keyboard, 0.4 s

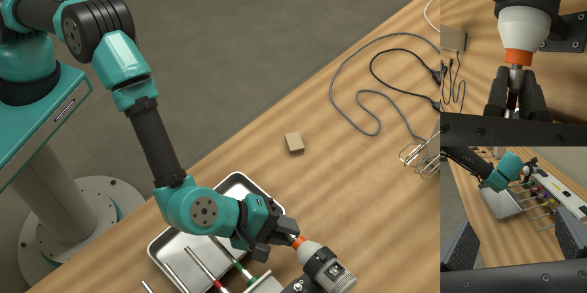R -482 689 331, 96 21 18, 24 -31 -92, 94. L 27 884 402, 84 54 -1, -50 76 -41, 17. Camera 978, -9 82 56, 99 11 0

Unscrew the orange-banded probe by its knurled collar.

L> a2 f1 k14 j17 x17
